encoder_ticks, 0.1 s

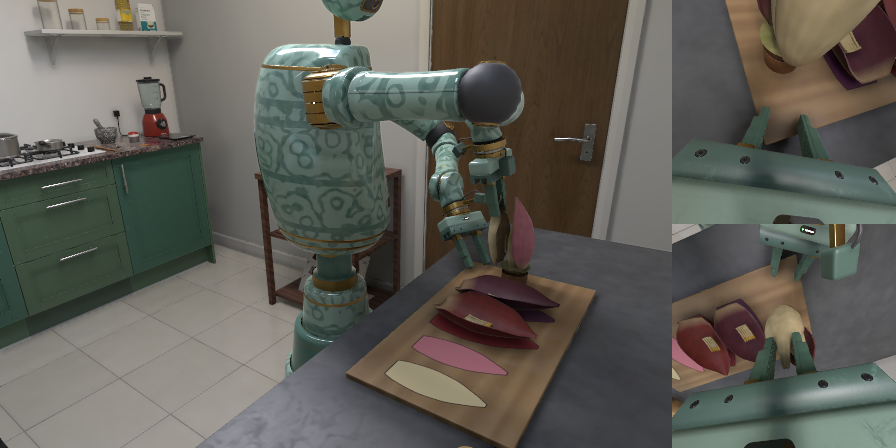R joints 99 39 -105 126 -134 94 -83, 389 -139 186, 20 -2 -98, 57 82 10, 24. L joints 62 20 -105 107 35 -55 68, 365 -71 27, 34 -55 -76, -85 -53 0, 40. Torso joints 416. Base. Camera 177 -1156 512, -14 93 -34, 99 13 -4
3170,2487,853,3482,520,3122,1102,24,2751,2274,854,3260,2443,1425,2821,40,416,0,0,2048

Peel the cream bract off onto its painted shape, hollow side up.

3175,2468,846,3491,504,3140,1127,20,2750,2272,852,3252,2448,1430,2819,40,416,0,0,2048
